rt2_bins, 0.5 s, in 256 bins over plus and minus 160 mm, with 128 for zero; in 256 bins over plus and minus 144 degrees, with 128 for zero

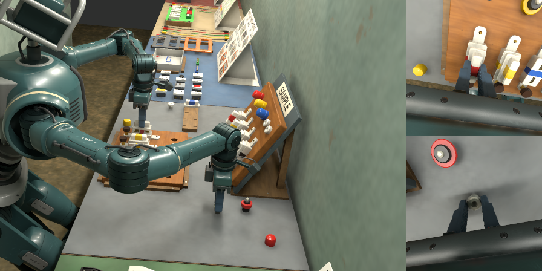R 504 -328 832, 0 0 -100, -26 -96 0, 24. L 349 95 879, 0 1 -100, -27 -96 -1, 14. Base. Camera 141 -1335 1595, 25 85 -46, 97 -24 8

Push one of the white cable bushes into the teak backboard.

0 128 128 128 128 128 128 254 128 128 121 128 128 128 255 128 128 128
